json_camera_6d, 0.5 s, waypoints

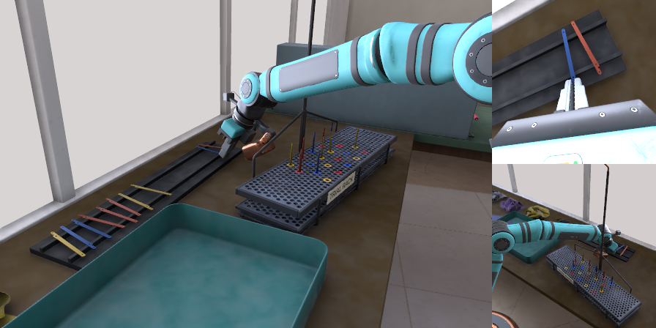R -59 -33 1102, -42 67 61, 59 -30 75, 5. Base. Camera 438, 2 -92 -39
{"arm": {"position": [-0.059, -0.033, 1.102], "rotation": [-0.685, -0.677, 0.269, 0.592, -0.302, 0.747], "gripper": 0.005}, "base": [0.000, 0.000, 0.000]}

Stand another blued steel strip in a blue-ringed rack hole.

{"arm": {"position": [-0.057, -0.098, 1.052], "rotation": [-0.920, -0.389, -0.046, 0.233, -0.638, 0.734], "gripper": 0.006}, "base": [0.000, 0.001, 0.000]}
